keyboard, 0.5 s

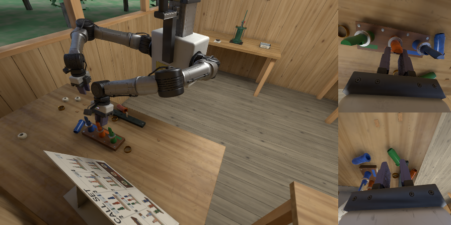R -446 542 754, -1 100 0, 27 0 96, 24. L -300 585 555, -15 94 -30, -90 0 44, 20. Base. Camera 692, 4 67 74, 100 -6 0

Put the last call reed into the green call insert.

L> d28 r7 w51 z3
